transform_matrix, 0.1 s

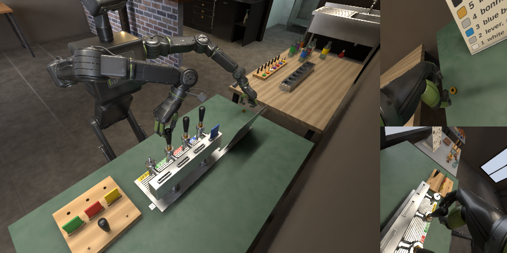R 492 -47 1066, 1 1 -100, -6 -100 -1, 19, tips 9 31 124, 24 64 124, 6 65 124, -10 43 56, -22 41 51. L 494 611 850, 0 -1 -100, -98 -21 0, 19, tips 17 -23 106, 17 -70 108, 6 -43 74, -10 -40 66, -22 -39 60. Base. Camera 903 -373 1590, -49 54 -69, 72 70 3
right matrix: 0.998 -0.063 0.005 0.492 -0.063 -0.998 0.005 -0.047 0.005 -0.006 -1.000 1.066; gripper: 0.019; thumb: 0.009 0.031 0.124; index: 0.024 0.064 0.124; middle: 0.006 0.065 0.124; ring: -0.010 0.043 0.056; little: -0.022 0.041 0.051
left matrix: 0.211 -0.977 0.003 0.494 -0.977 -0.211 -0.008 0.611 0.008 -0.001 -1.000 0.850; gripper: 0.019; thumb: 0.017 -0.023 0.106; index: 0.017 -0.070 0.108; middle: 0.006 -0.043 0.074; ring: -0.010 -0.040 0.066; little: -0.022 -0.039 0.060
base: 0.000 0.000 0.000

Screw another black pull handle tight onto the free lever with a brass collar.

right matrix: 0.995 -0.096 -0.001 0.490 -0.096 -0.995 -0.002 -0.051 -0.001 0.002 -1.000 1.065; gripper: 0.004; thumb: 0.019 0.060 0.112; index: 0.022 0.058 0.122; middle: 0.005 0.052 0.119; ring: -0.010 0.042 0.056; little: -0.021 0.041 0.052
left matrix: 0.212 -0.977 0.003 0.493 -0.977 -0.212 -0.007 0.610 0.007 -0.002 -1.000 0.851; thumb: 0.017 -0.024 0.106; little: -0.021 -0.039 0.059
